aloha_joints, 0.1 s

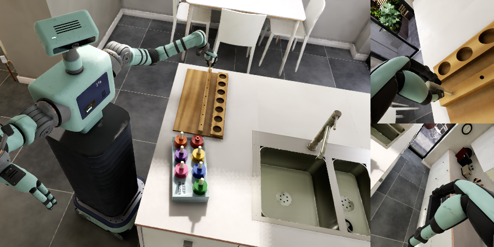R joints -18 106 70 92 148 -127 60, 313 -464 503, 0 0 -100, 100 0 0, 81, tips 13 -10 103, 18 89 104, 3 90 105. L joints 1 52 45 77 72 -92 18, 326 719 103, 0 0 -100, -86 -50 0, 7, tips 13 -27 104, 20 -47 105, 5 -47 106. Torso joints 355. Base. Camera 728 -578 1160, -24 59 -77, 89 46 8
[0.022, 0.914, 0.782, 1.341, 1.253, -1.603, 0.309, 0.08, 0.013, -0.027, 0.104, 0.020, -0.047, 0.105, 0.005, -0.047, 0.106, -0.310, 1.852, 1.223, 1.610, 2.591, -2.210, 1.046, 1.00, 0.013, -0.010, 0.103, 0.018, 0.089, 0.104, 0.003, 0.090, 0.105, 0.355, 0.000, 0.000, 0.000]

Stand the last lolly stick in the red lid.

[0.021, 0.961, 0.787, 1.395, 1.314, -1.693, 0.402, 0.00, 0.014, -0.039, 0.101, 0.019, -0.041, 0.103, 0.005, -0.041, 0.103, -0.310, 1.851, 1.222, 1.609, 2.590, -2.210, 1.045, 1.00, 0.013, -0.010, 0.103, 0.018, 0.089, 0.104, 0.003, 0.090, 0.105, 0.356, 0.000, 0.000, 0.000]
